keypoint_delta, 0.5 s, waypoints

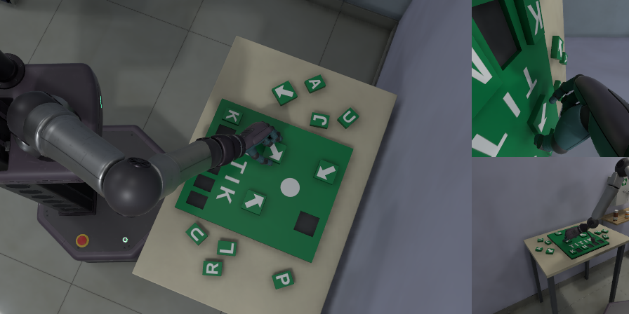R 98 1360 348, 67 69 -28, 37 1 93, 39, tips 14 8 124, 14 80 125, 6 45 63, -10 43 56, -22 42 51. Base. Camera 1395, 0 97 23, 100 0 0

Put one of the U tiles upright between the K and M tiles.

R558475536482498478501498480t501498500i500507500m500499510r500498507l500498507 B500500500
